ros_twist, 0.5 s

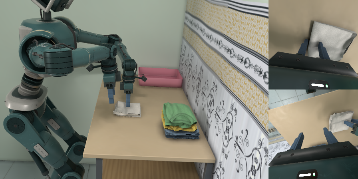R 342 -228 154, 12 10 -99, 4 99 10, 68. L 430 12 15, 3 -8 -100, -6 -100 8, 36. Base. Camera 341 -1385 646, 8 93 -37, 100 -6 6

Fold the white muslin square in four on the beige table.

right_twist: {linear: {x: 0.000, y: 0.000, z: 0.000}, angular: {x: 0.00, y: 0.00, z: 0.00}}
right_gripper: {position: 0.068}
left_twist: {linear: {x: 0.000, y: -0.003, z: -0.006}, angular: {x: 0.01, y: 0.00, z: 0.00}}
left_gripper: {position: 0.027}
cmd_vel: {linear: {x: 0.000, y: 0.000}, angular: {z: 0.000}}
